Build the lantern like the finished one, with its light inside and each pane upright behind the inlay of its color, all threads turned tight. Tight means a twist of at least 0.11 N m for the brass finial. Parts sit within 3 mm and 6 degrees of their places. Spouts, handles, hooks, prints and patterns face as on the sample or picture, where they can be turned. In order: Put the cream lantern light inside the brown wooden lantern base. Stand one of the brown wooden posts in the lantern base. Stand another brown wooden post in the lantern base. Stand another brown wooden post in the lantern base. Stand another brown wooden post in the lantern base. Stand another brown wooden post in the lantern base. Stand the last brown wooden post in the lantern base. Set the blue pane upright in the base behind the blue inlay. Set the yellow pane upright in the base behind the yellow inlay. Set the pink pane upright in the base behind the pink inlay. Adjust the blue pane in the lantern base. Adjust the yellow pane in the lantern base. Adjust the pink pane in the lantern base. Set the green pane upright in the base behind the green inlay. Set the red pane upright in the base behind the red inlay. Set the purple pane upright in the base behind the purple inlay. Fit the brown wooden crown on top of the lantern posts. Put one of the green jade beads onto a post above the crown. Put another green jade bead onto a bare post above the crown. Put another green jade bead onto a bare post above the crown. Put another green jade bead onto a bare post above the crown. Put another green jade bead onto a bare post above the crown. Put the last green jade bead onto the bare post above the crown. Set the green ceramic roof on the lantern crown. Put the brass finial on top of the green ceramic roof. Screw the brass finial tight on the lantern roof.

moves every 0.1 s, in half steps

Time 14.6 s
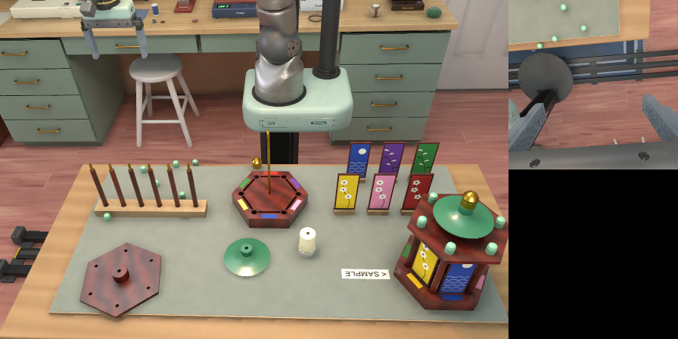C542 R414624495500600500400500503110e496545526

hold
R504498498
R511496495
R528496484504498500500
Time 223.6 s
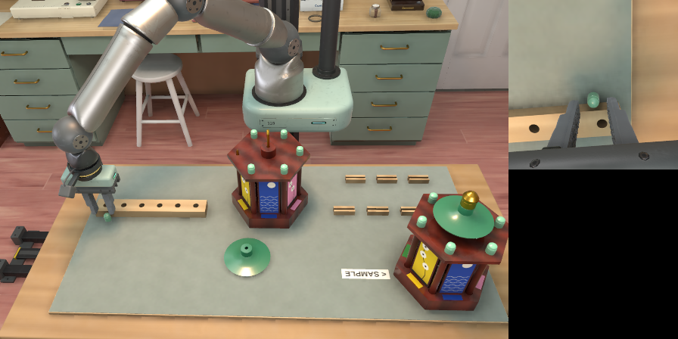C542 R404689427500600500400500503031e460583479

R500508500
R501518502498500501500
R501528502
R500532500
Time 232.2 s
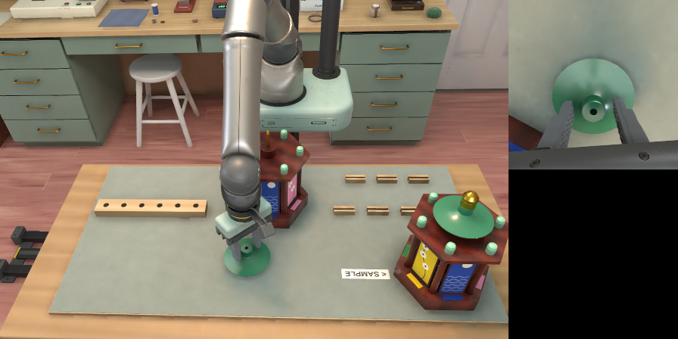C542 R490693398500600500421500438044e496575467

hold
R500500500502500499460
R500500500502500499460
R500500500500500500467
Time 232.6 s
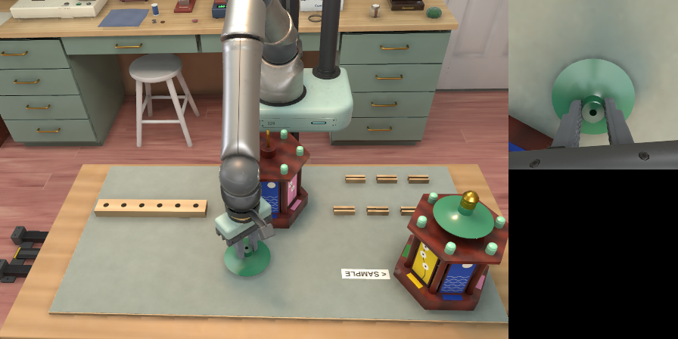C542 R490693398500600500421501438025e496575466

hold
hold
R500494500
R500484500
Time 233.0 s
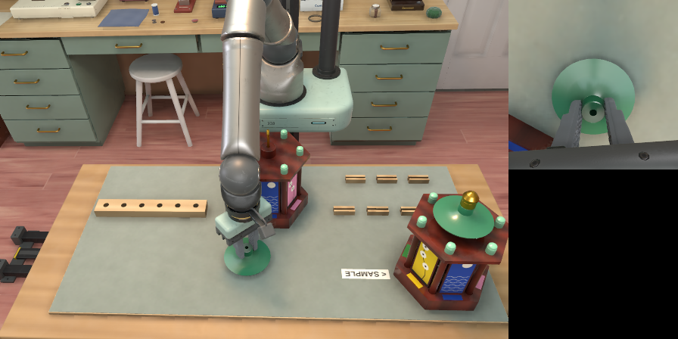C542 R490692398500600500421500438025e496575467

R500472500
R500460500
R503444501
R505428502
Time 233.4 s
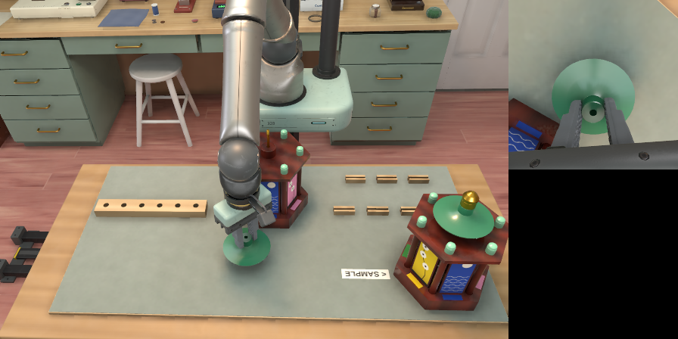C542 R491682398500600500421500438025e497571470

R509412504
R512400505
R515394508
R519396511
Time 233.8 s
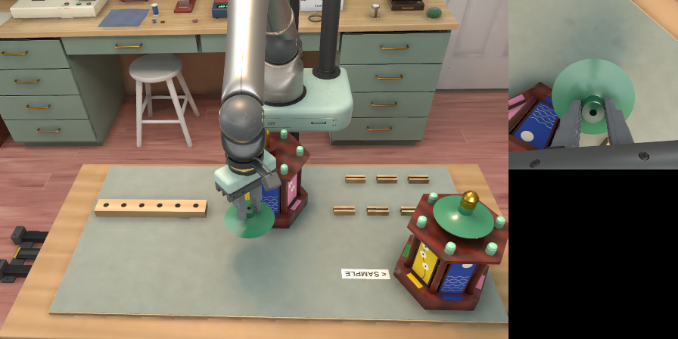C542 R494660400500600500421500438025e499562480

R522398518
R524400526
R524408539
R525422555
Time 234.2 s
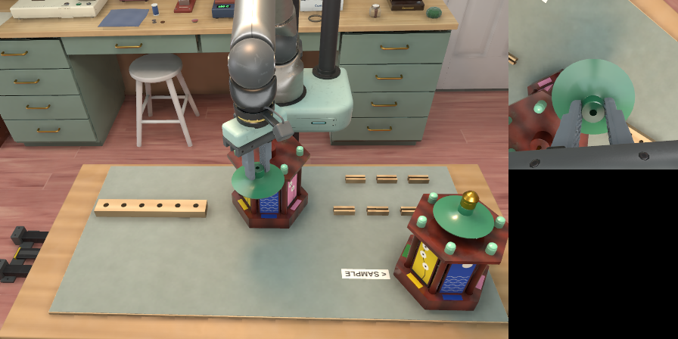C542 R499639407500600500421500438025e503554492

R522440574
R516458590
R512474599
R509488598
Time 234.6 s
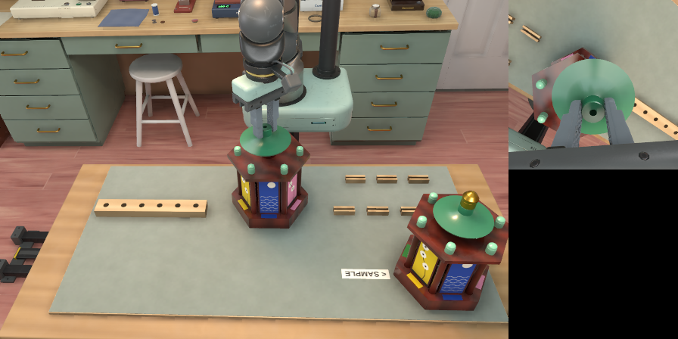C542 R502630427500600500421500438025e507546511

R506502584
R505512563
R503516537
R502512517
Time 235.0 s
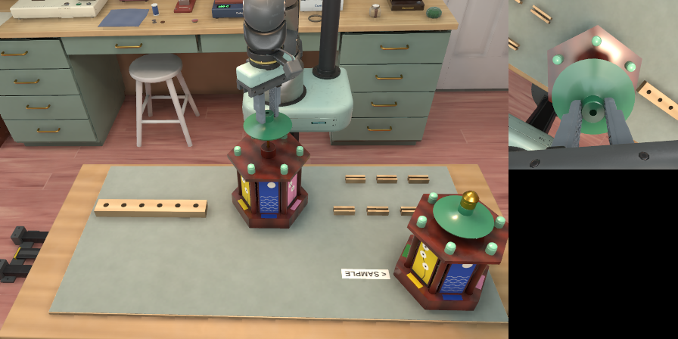C542 R503633439500600500421500438025e510544523

R500506504
R500502500
hold
R500500500
hold
R500500500
